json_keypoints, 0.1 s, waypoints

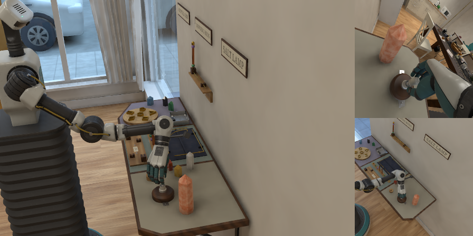R 526 -418 91, 0 0 -100, -47 -88 0, 31, tips 15 24 124, 22 70 125, 4 70 125, -13 68 122, -27 69 110. Base. Camera 330 -1784 1049, 17 88 -44, 98 -21 -4
{"arm": {"points": [526.8, -418.0, 210.5, 538.3, -395.4, 90.5, 514.1, -440.7, 90.6], "thumb": [14.8, 23.6, 124.4], "index": [21.6, 69.5, 125.3], "middle": [3.8, 70.4, 125.3], "ring": [-12.6, 67.8, 121.9], "little": [-27.2, 69.5, 109.6]}, "base": [0.0, 0.0, 0.000]}

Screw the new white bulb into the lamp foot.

{"arm": {"points": [525.1, -416.1, 210.8, 521.6, -390.8, 90.8, 527.4, -441.4, 90.7], "thumb": [14.8, 23.7, 124.4], "index": [21.5, 69.3, 125.2], "middle": [3.8, 69.4, 125.3], "ring": [-12.6, 70.8, 121.9], "little": [-27.1, 71.8, 109.6]}, "base": [-0.1, 0.4, 0.000]}
